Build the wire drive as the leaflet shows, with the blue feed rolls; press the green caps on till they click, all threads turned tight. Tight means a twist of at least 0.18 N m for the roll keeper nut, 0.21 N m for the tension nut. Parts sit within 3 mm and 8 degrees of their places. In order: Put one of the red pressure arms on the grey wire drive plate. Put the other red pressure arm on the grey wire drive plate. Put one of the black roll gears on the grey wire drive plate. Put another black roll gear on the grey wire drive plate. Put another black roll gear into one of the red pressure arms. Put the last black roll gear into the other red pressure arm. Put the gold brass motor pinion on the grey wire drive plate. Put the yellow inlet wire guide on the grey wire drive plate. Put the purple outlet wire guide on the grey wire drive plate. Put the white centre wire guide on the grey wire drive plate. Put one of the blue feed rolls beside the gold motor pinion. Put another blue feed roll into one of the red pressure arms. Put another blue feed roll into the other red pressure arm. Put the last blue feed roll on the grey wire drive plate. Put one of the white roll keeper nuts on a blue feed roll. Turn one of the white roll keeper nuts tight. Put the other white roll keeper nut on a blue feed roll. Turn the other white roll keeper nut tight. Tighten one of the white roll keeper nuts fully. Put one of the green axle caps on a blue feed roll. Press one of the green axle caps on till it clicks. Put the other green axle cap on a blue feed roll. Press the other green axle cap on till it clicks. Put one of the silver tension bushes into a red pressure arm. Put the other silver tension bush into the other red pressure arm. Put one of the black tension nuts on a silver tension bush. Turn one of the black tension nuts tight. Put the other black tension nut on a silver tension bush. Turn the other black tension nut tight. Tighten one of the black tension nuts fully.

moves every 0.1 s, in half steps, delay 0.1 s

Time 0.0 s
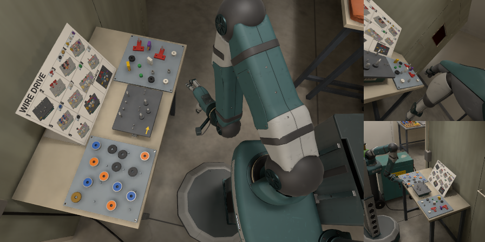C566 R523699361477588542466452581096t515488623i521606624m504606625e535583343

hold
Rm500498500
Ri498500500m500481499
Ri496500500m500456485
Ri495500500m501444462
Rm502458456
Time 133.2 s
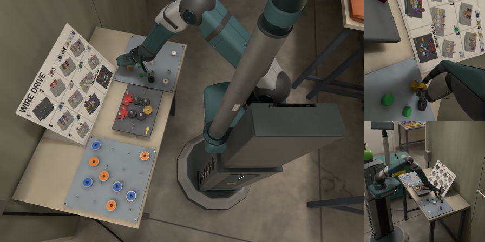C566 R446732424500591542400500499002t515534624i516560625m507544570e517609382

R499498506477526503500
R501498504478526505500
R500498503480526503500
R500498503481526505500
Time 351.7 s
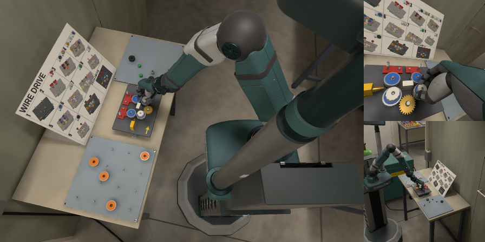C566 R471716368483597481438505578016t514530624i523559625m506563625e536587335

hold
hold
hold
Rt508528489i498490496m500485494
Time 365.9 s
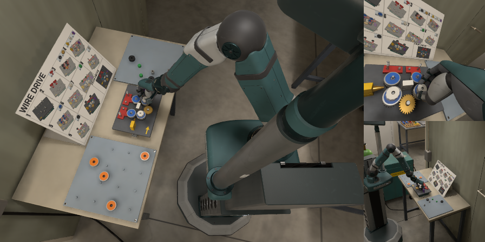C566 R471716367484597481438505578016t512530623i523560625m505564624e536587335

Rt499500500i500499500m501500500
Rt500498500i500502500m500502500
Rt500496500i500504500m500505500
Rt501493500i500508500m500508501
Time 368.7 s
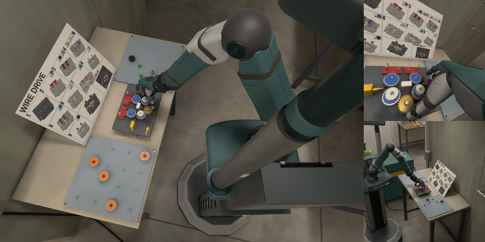C566 R472713368484597480438506578071t515488623i515605624m506544576e538585334

R495486535500504500500
R493488559503508500500
R491496579503510500500
R489506593504510499500t501518502i500482502
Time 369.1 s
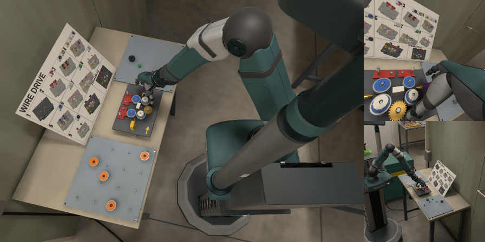C566 R471712375484597482441505580072t515488623i515606623m506544575e539586336

R489512598504510499500
R488516601504510499500i500484501
R491520601506510501500t500511500i500488500
R491524599506508501500t500512500i500488500
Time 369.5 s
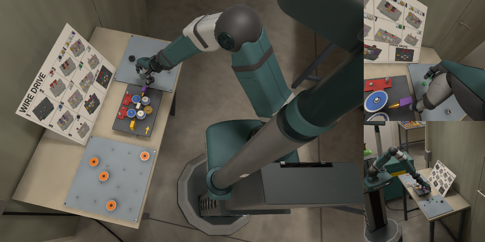C566 R468714395483597485447504585047t516504625i515588625m506544575e536593346

R490526597506508501500t500513500i500488500
R491528589504506499500t500511500i500488500
R494528579504504499500t500509500i500495500
R496528562504504502500t500508500i500495500
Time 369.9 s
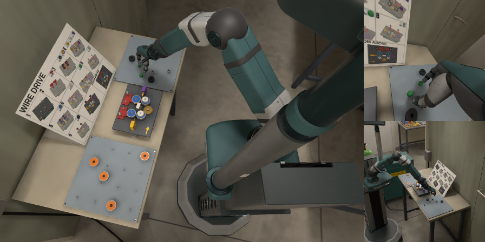C566 R465720416483598488452502588026t516518625i515574626m506544574e533604356

R496530544t500502499i500494499
R498524527503502500500t501515496i502480495m500500497
Rt500506499i500494499m500500499
R502502503t501516496i502488496m500500498
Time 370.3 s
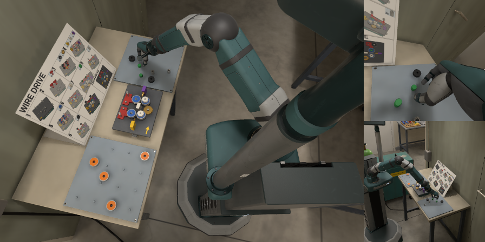C566 R464726426483598490454500589013t516526624i516564624m506543574e532612362

Rt499494502i498510503m500500502
hold
R494508502i498510503
R482522504500498500500
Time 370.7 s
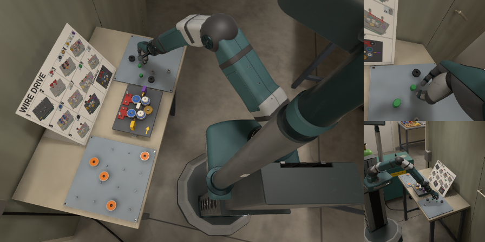C566 R464726427482598491454500589009t515530624i516564625m506543574e532612362

R477534506t500499500
R479538506500498500500
R487534503
R496524501
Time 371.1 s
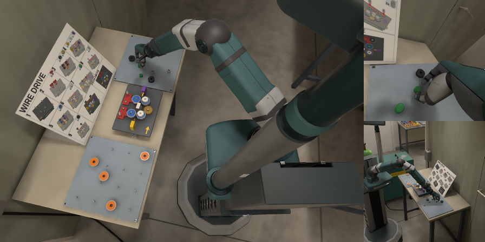C566 R460732428483598490453500588014t515526624i515567626m506544575e529620364

R500516500
hold
hold
Rt500505500i500494500
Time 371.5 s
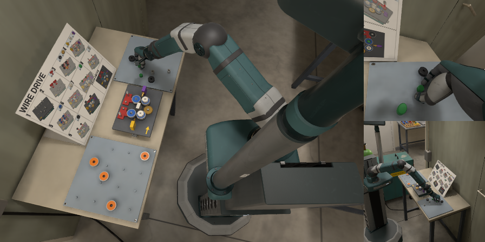C566 R459736428483598490452500588014t515526624i515567626m506544575e528623364

hold
Rt500505500i501493500
Rt500504500i501493500
Rt500504500i501493500
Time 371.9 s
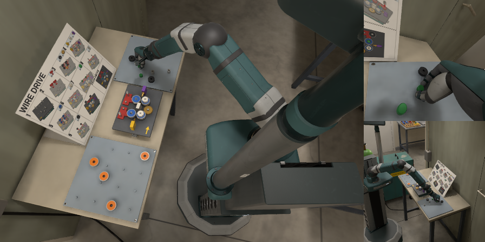C566 R459736428483598491452500588007t515530624i515562626m506544575e528623364

Rt500503499i500495498m500500499
Rt501506498i501493497m500500497
Rt501507498
Rt501509498i501492498m500500497
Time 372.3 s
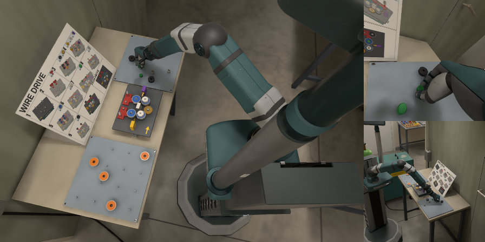C566 R459736428483598490452500588006t515531624i516559626m506544573e528623364

Rm500500497
Rm500500497
hold
Rm500500497
R500498500
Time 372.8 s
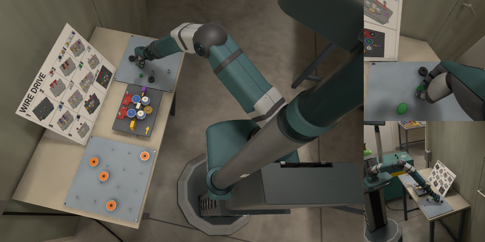C566 R459736428483598490452500588005t515531624i516559626m506544569e528623364

R500482497
R500462490500498500500m500500497
R500450467500496500500
R499448444500494500500
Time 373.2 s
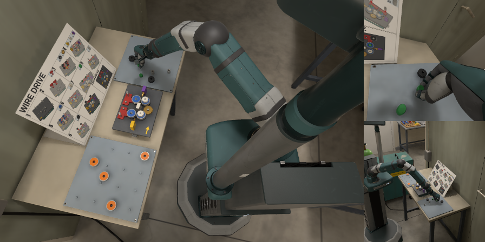C566 R459732427483598490452500588005t515531624i516559626m506544567e528619363

R499452424500490500500
R498458410500488500500
R497462403499488498500
R499466402499486498500
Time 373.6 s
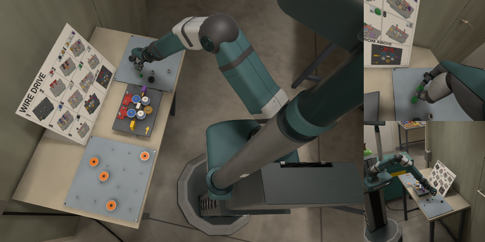C566 R459722412483598490446499584005t515531624i516559626m506544565e530606355

R496470398499486498500
R495472397499484498500
R496476396499484498500
R496480396500484500500
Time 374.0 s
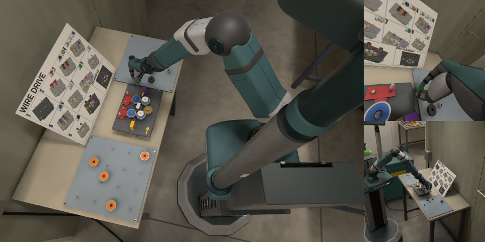C566 R459715390485598488437500578005t515531624i516559626m506544565e532595344

R496482396500482500500
R495486397499482498500
R495492407497484500500
R495496420497486500500
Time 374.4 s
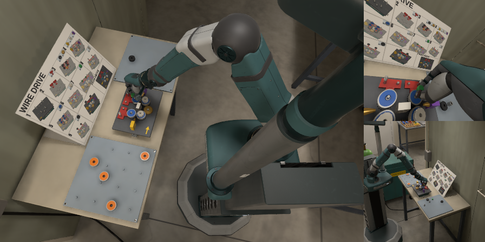C566 R459711371486598487429499570005t515531624i516559626m506544565e534588334

R496504437499488498500
R498514453500492500500
R497510474498496501500
hold
